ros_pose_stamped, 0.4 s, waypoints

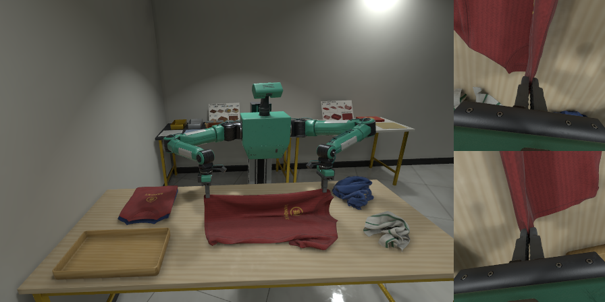R 574 -382 146, 11 0 -99, 99 0 11, 4. L 571 231 146, 11 1 -99, -99 0 -11, 4. Base. Camera 1680 -289 797, -94 1 -35, 3 100 -3
right_pose: {position: {x: 0.5742, y: -0.3817, z: 0.1458}, orientation: {x: 0.707, y: 0.705, z: 0.039, w: 0.037}}
right_gripper: {position: 0.0037}
left_pose: {position: {x: 0.5707, y: 0.2313, z: 0.1464}, orientation: {x: -0.708, y: 0.704, z: -0.037, w: 0.041}}
left_gripper: {position: 0.0043}
base: {forward: 0.0000, left: 0.0000, turn_left: 0.000}

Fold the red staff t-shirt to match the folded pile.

right_pose: {position: {x: 0.5325, y: -0.3818, z: 0.1047}, orientation: {x: 0.707, y: 0.705, z: 0.041, w: 0.037}}
right_gripper: {position: 0.0000}
left_pose: {position: {x: 0.5289, y: 0.2311, z: 0.1050}, orientation: {x: -0.708, y: 0.704, z: -0.039, w: 0.042}}
left_gripper: {position: 0.0055}
base: {forward: 0.0001, left: -0.0003, turn_left: 0.000}
